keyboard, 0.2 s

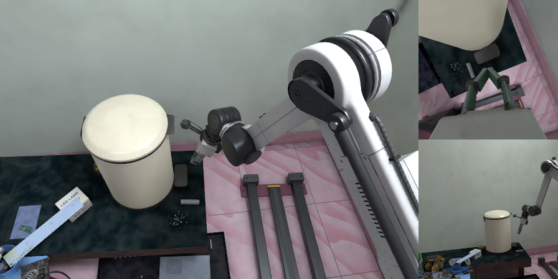R -22 912 569, -35 94 2, 19 5 98, 0. Camera 1315, 3 81 59, 100 -3 0

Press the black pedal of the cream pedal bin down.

> a21 f22 w1 i1 q7 j1
